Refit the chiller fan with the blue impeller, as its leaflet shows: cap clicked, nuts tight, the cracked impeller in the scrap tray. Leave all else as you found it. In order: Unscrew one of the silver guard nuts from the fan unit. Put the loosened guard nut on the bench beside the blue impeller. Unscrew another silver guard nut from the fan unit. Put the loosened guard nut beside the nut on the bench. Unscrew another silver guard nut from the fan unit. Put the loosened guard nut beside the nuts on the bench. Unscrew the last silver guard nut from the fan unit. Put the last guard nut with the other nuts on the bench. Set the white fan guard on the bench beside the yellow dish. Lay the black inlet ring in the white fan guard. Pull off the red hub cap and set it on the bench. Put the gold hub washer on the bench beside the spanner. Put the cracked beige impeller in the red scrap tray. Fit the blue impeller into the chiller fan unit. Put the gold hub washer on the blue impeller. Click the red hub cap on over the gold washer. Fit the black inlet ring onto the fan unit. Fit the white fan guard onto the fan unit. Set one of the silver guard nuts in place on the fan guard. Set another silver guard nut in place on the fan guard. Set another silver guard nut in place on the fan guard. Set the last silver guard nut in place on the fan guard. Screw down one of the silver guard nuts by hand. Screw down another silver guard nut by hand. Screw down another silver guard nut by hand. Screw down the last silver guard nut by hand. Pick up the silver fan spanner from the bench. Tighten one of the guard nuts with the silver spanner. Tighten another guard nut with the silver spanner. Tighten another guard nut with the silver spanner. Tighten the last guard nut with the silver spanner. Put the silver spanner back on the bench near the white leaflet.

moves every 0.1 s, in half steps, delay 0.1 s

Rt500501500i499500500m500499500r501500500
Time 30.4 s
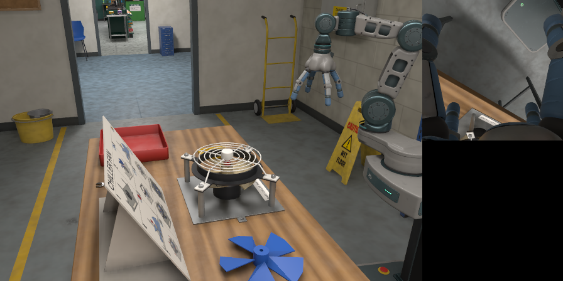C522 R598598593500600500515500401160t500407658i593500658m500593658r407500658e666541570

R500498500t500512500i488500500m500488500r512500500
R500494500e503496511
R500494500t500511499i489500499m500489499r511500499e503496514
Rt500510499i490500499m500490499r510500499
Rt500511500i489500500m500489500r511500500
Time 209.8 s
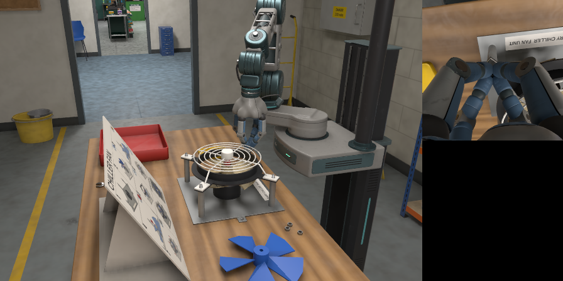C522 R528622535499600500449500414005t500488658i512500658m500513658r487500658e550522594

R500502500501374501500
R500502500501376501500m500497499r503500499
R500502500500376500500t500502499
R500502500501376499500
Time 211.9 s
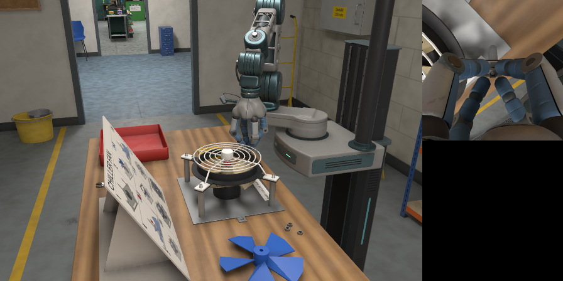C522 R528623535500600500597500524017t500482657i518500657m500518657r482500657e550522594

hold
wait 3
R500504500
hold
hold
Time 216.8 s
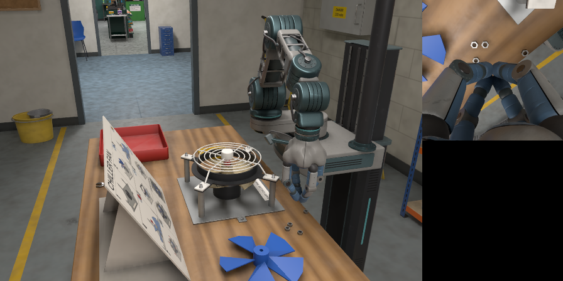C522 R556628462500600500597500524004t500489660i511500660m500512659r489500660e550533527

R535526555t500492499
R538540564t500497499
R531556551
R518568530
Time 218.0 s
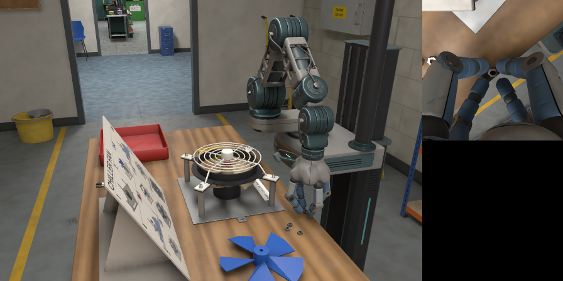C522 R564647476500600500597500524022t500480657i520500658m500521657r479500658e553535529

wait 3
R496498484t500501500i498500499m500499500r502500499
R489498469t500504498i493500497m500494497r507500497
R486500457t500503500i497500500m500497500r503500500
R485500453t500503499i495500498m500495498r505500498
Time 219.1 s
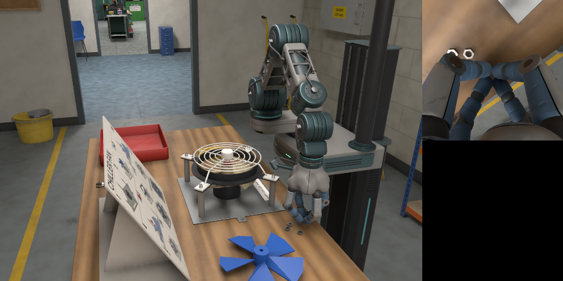C522 R560647462500600501597500524008t500486655i512500654m500513654r488500654e552539520

R494500480t500503499i496500499m500496499r504500499
R497500494t500497502i505500503m500504503r495500503
hold
Ri505500502
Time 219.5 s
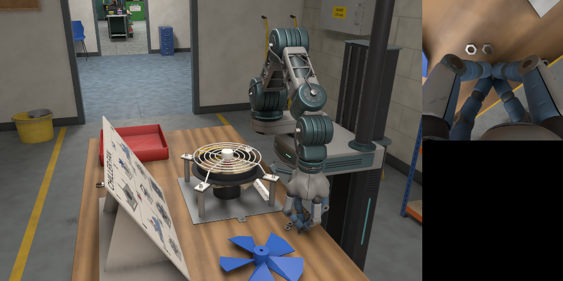C522 R558647458500600500597500524010t500485657i513500656m500514656r486500656e552541516

hold
Rt500497500i504500500m500503500r496500500
Rm500503500
hold
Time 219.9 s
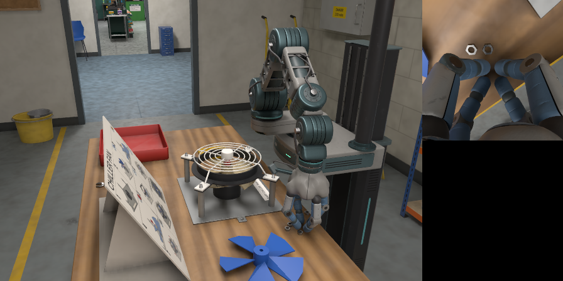C522 R558647458500600500597500524019t500481658i519500657m500519657r481500657e552541516

hold
R500494500
R500486500
R500476500
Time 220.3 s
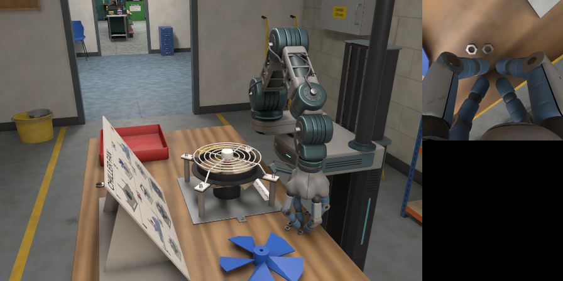C522 R558646458500600500597500524020t500480658i520500657m500520658r480500657e552541516

R500468500
R500472500
R501486501
hold
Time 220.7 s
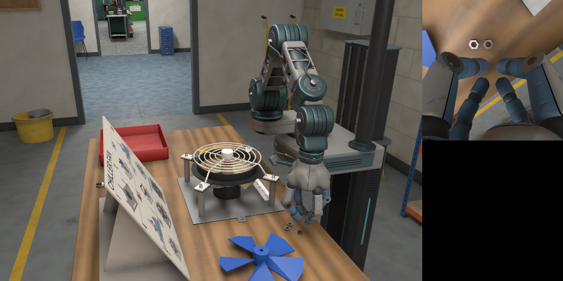C522 R558641458500600500597500524021t500480658i520500657m500520658r480500657e552538519

R500500500
hold
R500500503t500497500i503500500m500503500r498500500
R507500518
R514500540i502500500r498500500
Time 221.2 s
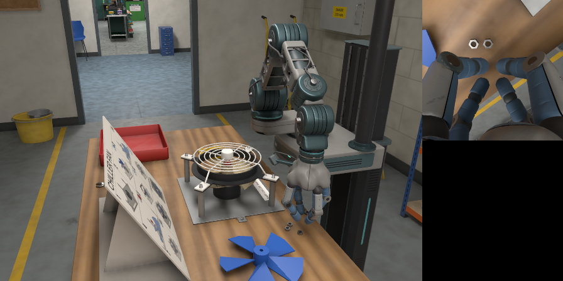C522 R559641458500600500597500524023t500479657i521500657m500521658r479500657e552538519

R519498557
R521498564
R519500557
R515500544
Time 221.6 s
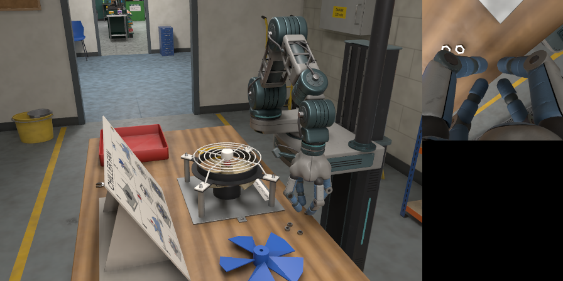C522 R563641470500600500597500524026t500477658i522500657m500523658r478500657e552534527

R510500524
R503500509
hold
hold
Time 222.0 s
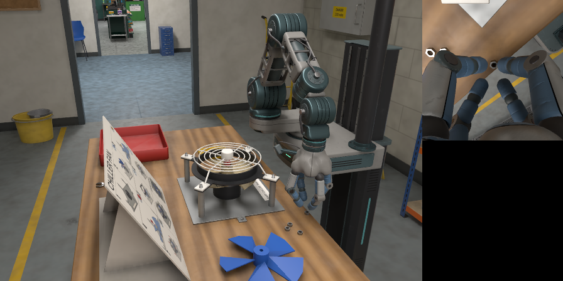C522 R564641474500600500597500524026t500477658i522500657m500523658r478500657e553532531

R501518501
R503536503
R503538503
R501528501e503514494
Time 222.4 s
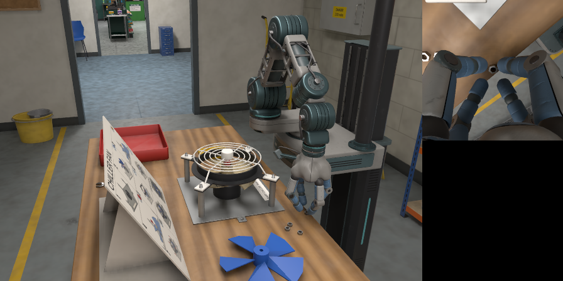C522 R565646475500600500597500524026t500477658i522500657m500523658r478500657e554534528

R500516503
hold
R500504500
hold
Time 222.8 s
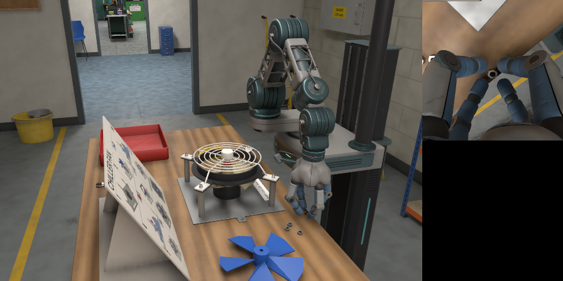C522 R565648475500600500597500524026t500478657i522500657m500523658r478500657e554536528

hold
Rt500505500i496500500m500495500r504500500
hold
Ri495500500m500495500r504500500
Rt500505500i495500500m500495500r504500500
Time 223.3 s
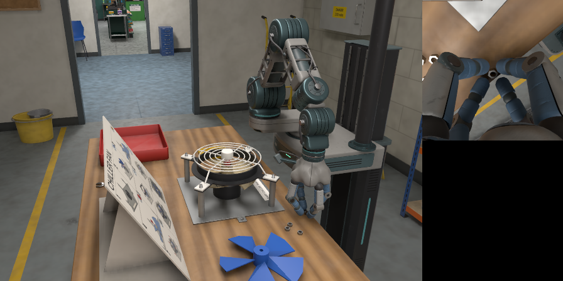C522 R565648475500600500597500524017t500482657i519500657m500518658r481500657e554536528

Rt500505500m500495500r504500500
Ri496500500m500495500r504500500
Rt500505500i495500500m500494500r504500500
Rt500499500m500499499r504500500
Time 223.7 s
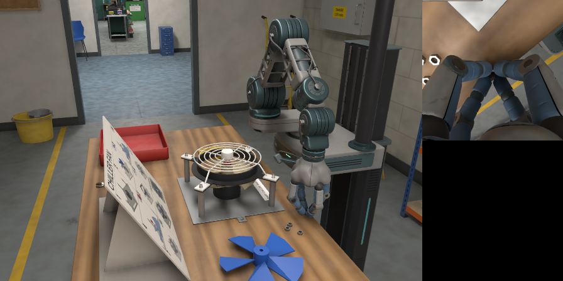C522 R565648475500600500597500524010t500486657i515500657m500515658r485500657e554536528

Rt500499500i495500500m500500499r504500500
Ri501500500r502500500
Rt500505498i496500498m500493497r504500498
Rt500507498i492500496m500489496r507500496
Rt500507498r507500496
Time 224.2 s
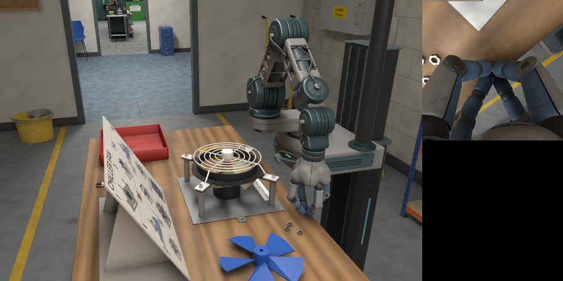C522 R565648475500600500597500524009t500486657i513500658m500514657r487500658e554536528

Rt500505498i492500496
hold
hold
R490504490
R480504480
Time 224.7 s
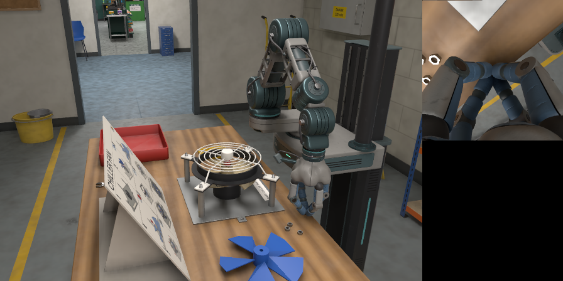C522 R565648475500600500597500524005t500488657i511500656m500512657r489500656e554536528

R478504472
R479504467i495500498m500492496
R483504463
R486504460
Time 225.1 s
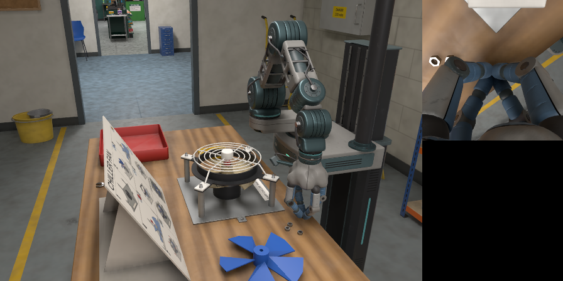C522 R561648470500600500597500524005t500488657i511500656m500512657r489500656e552537525

R488504462
R490504462
R492504463
R496504467
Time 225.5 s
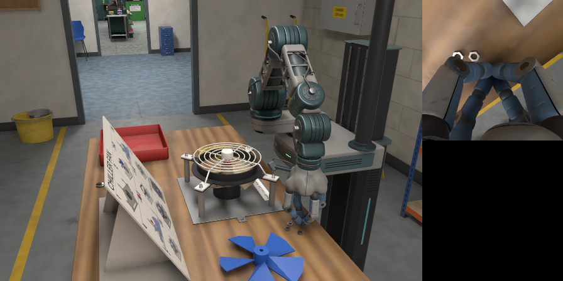C522 R558648461500600501597500524004t500488657i510500657m500511657r489500656e552541518

R497504480
R500504492
Ri496500498m500492496
hold
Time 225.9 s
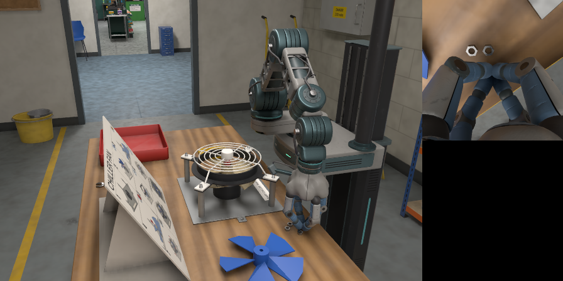C522 R558648457500600500597500524004t500488657i511500657m500511657r489500656e552541516

hold
R500500500
hold
Ri494500497
hold
R500500500
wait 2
Rt500504498
hold
Rt500501499i499500498m500497498r501500499
Rt500495500i505500500m500505499r495500500
Rt500492501i509500501m500509500r491500501
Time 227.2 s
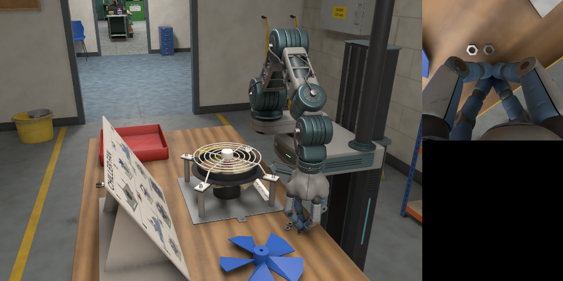C522 R558647457500600500597500524005t500488657i511500656m500512657r488500656e552541516

hold
Rt500495501i506500501m500506501
Rt500498500
hold
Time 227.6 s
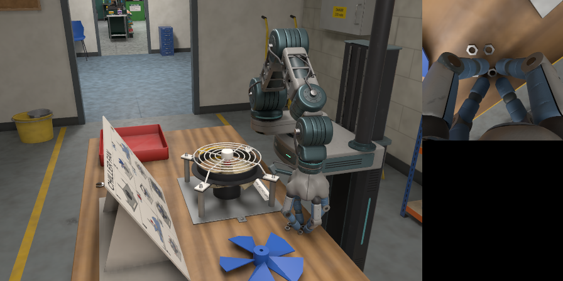C522 R558647457500600500597500524021t500480658i520500657m500520657r480500657e552541516

R500498500
R500492500
R497484500
R497474500
R500470500
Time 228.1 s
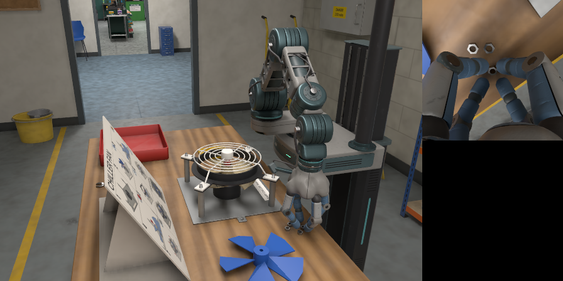C522 R558645457500600500597500524022t500480658i520500657m500520657r480500657e551540517

R500480500
R500494500
hold
hold
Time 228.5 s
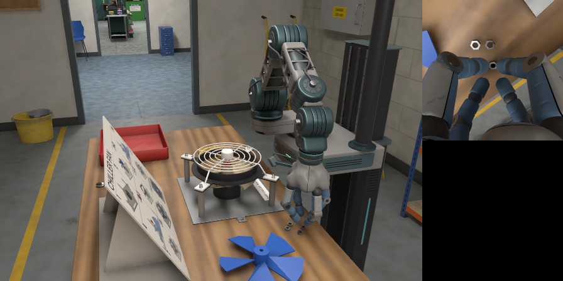C522 R558642457500600500597500524022t500480658i520500657m500520657r480500657e551539518

R501496501500502500500t500499500i501500500m500501500r499500500
R499476501499512499500t500487500i513500500m500513500r487500500
R496450504500524500500t500486500i514500500m500514500r486500500
R484424515500540500500r488500500
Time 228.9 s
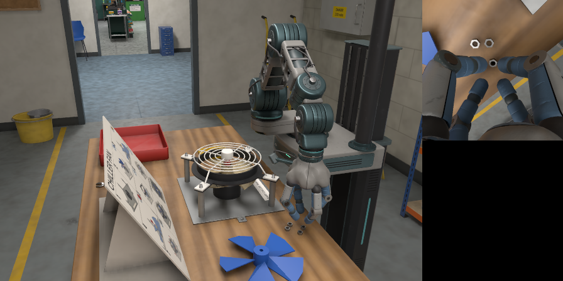C522 R558636458500600500599500515040t500470658i529500658m500529657r471500657e551537521

R472410528500550500500
R452412545500554500500
R439420558501556499500
R427434569501556499500
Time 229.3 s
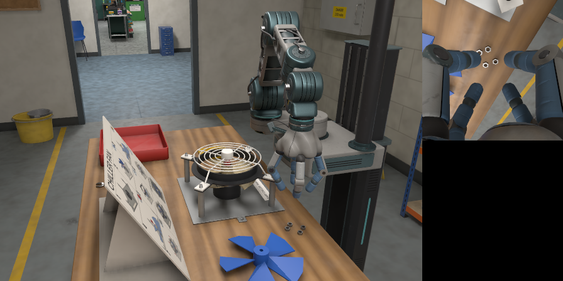C522 R550620464500600499598500482050t500466658i534500658m500534657r466500657e548531531

R419446574503556500500
R416458580503556500500
R416468580503556500500
R415476581501556499500
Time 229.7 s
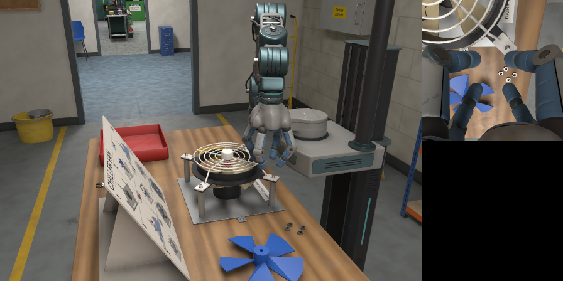C522 R531609483500600500579500439050t500465658i534500658m500534657r466500657e542525552

R413480580500556500500
R422488574501556501500
R433494563503556500500
R447500549501556499500
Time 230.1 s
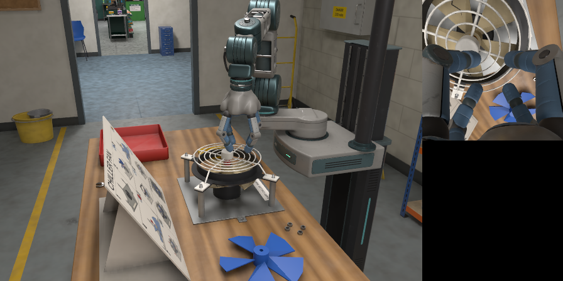C522 R515606498500600500548499412050t500465658i534500658m500534657r466500657e540523563

R460502536500552500500
R480502520501532501500
R494500506
hold
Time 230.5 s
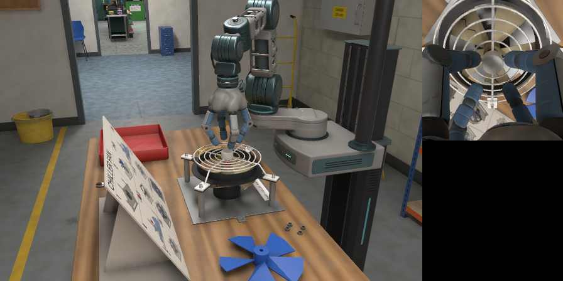C522 R509606503500600500524500403050t500465658i534500658m500534657r466500657e539523566

R500500500500500500500
hold
hold
R501520499
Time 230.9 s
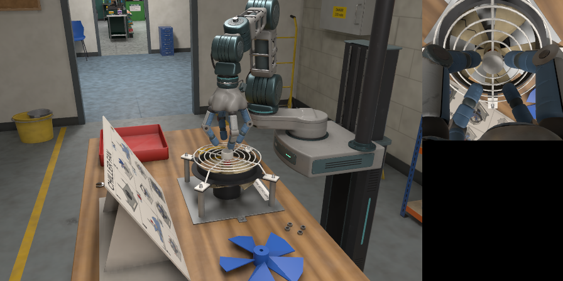C522 R509606503500600500524500403050t500465658i534500658m500534657r466500657e539523566

R501538499
R500540500
R500532500
R500518500
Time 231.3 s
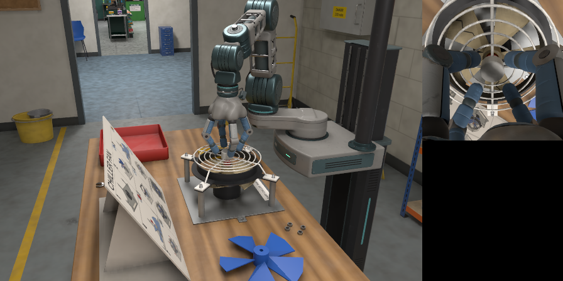C522 R509613503500600500524500403050t500465658i534500658m500534657r466500657e539524564

R500506500
hold
hold
hold
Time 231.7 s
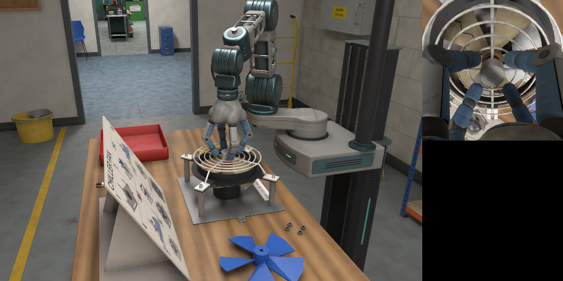C522 R509615503500600500524500403050t500465658i534500658m500534657r466500657e538524564

Rt500505500i495500500m500495500r505500500
hold
Rt500505500i495500500r505500500
Rt500505500i495500500m500495500r505500500
Rt500505500i495500500m500495500r505500500
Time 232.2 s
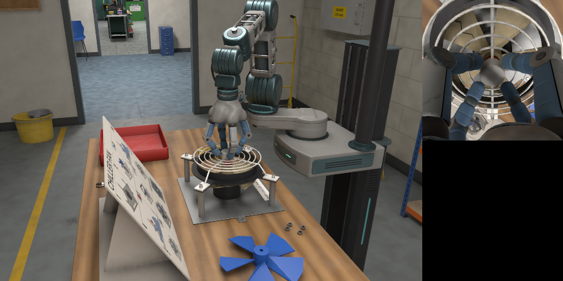C522 R509614503500600500524500403040t500471658i530500658m500530657r470500657e538524564

Rt500505500i495500500m500495500r505500500
Rt500505500i495500500m500495500r505500500
Rt500500499i499500500m500495500r501500500
Rt500512494i483500492m500484492r517500492
Rt500523487i467500480m500468480r533500480
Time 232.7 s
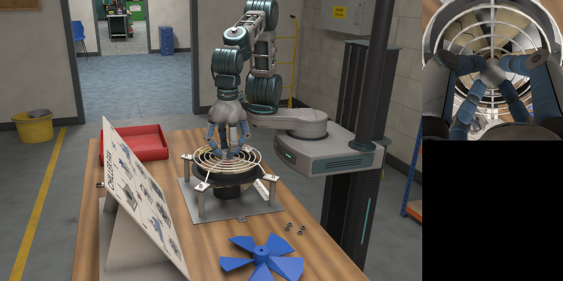C522 R509614503500600500524500403032t500474658i526500658m500525658r474500658e538524564

Rt500531481i456500468m500457468r544500468
Rt500530482i458500469m500459470r542500469
Ri458500470r542500470
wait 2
R500488500
R500480500
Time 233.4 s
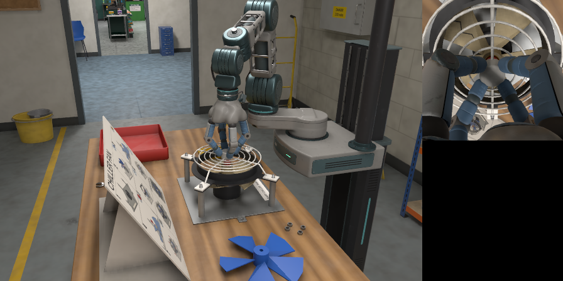C522 R509615503500600500524500403028t500476656i523500657m500523657r477500657e538524564

R500476500
R500476500
R500474500
R500474500
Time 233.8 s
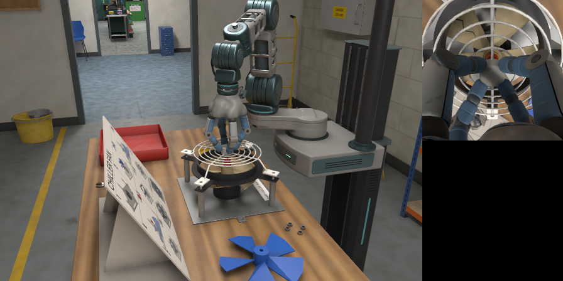C522 R509610503500600500525500403028t500476656i523500657m500523657r477500657e539523565

R501476501
R500476500
R500472503
R497468508
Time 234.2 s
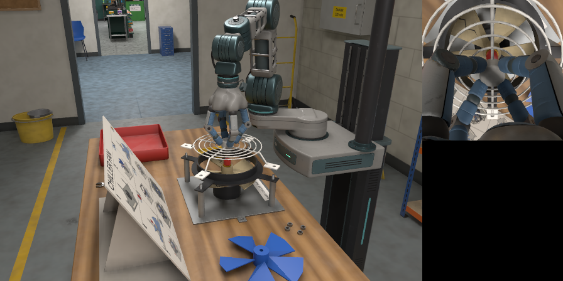C522 R509604503500600500524500403028t500476656i523500657m500523657r477500657e540523567

R494458528
R490450552
R484452586
R477462613
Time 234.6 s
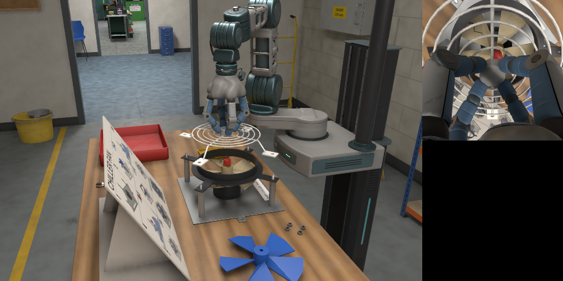C522 R508597509500600500524500403028t500476656i523500657m500523657r477500657e542522572

R474476627
R474492630
R475510629e536500571
R475524626
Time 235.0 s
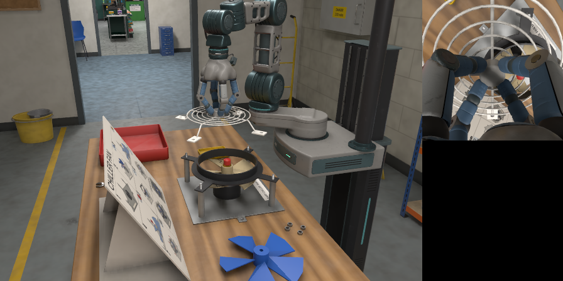C522 R502592538500600499525499403028t500476656i523500657m500523657r477500657e551522593

R477542624
R478558614
R478578600501500501500t500529484i458499470m500459470r542499470
R481594586
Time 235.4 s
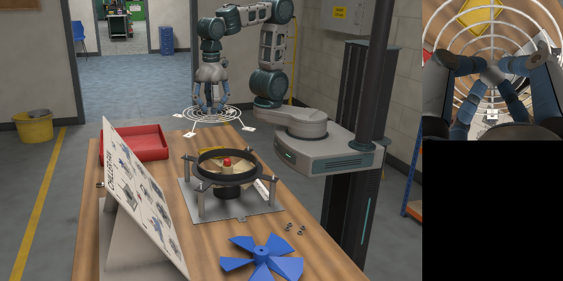C522 R497602563501600499525499403028t500476656i523500657m500523657r477500657e557522601

R487606566
R491612545
R496604524
R499588510
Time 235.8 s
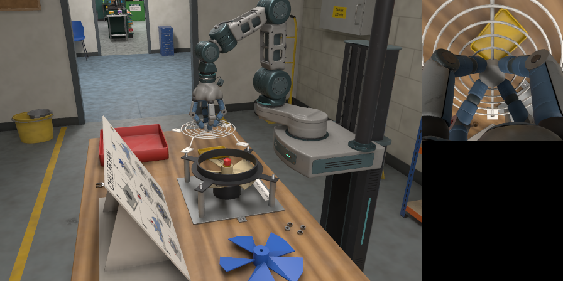C522 R495622575501600499525499403028t500476656i523500657m500523657r477500657e552522600

R499564501
R500542497
R500522497
hold
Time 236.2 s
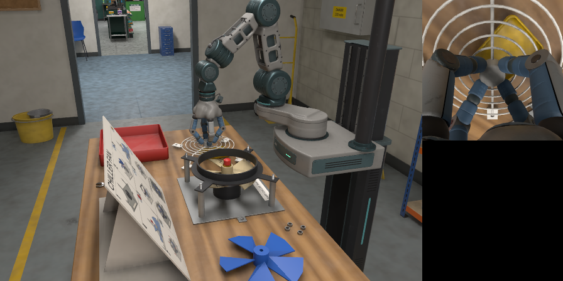C522 R494638576500600500525500403028t500476656i523500657m500523657r477500657e543523596

hold
R500500500t500522489i467499479m500467479r533499479
Rt500508497i488500495m500488495r512500495
Rt500499500i501500500m500501500r499500500
Rt500497500i503500500m500503500r497500500
Rt500495500i505500500m500505500r495500500
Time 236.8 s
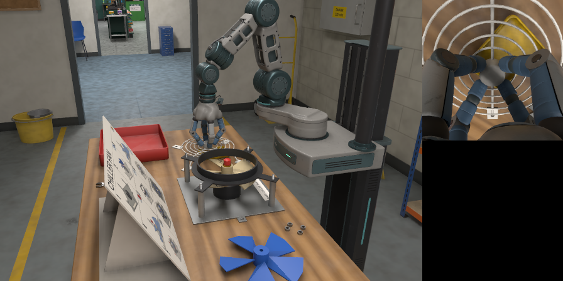C522 R494638576500600500525500403031t500474657i525500657m500525657r475500657e543523596

Rt500488500i512500500m500513500r488500500
Rt500489500i512500500r488500500
Rt500493500i508500500m500508500r492500500
hold
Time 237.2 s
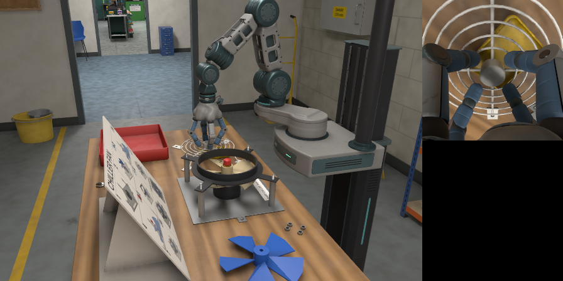C522 R494638576500600500525500403055t500462657i537500657m500537657r463500657e543523596

hold
R500496500
R501474499
R501450493
R506434466
